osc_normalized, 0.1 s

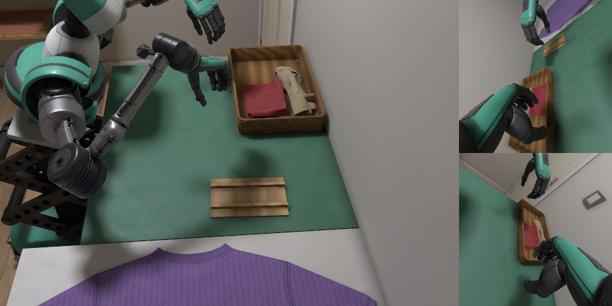R 486 -224 187, 21 -6 -98, 50 86 6, 50, tips 15 14 124, 21 79 125, 4 79 125, -12 79 121, -28 82 109. L 483 74 187, 21 6 -98, -53 85 -6, 50, tips 15 -14 124, 21 -79 125, 4 -79 125, -13 -80 121, -28 -82 110. Base. Camera 481 -1268 937, 4 74 -68, 100 -6 0

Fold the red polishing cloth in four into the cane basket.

[0.000, 0.000, 0.000, 0.000, 0.000, 0.000, -0.05, 0.000, 0.000, 0.000, 0.000, 0.000, 0.000, 0.000, 0.000, 0.000, 0.000, 0.000, 0.000, 0.000, 0.000, 0.000, 0.000, 0.000, 0.000, 0.000, 0.000, 0.000, -0.04, 0.000, 0.000, 0.000, 0.000, 0.000, 0.000, 0.000, 0.000, 0.000, 0.000, 0.000, 0.000, 0.000, 0.000, 0.000, 0.000, 0.000, 0.000]
